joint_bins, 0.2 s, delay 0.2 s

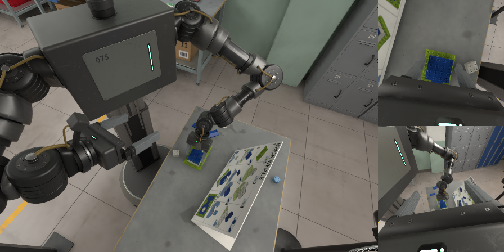R joints 60 46 -31 140 -55 25 -99, 338 -80 1329, -19 93 -31, 94 26 22, 110. L joints 59 39 -116 123 -29 -45 -99, 319 144 865, 17 -35 -92, -90 -43 0, 73. Torso joints 893. Base. Camera 620 -146 1715, -45 36 -82, 60 80 3

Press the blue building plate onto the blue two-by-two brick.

128 128 128 128 128 128 128 255 125 142 127 133 139 130 110 180 127 128 128 128
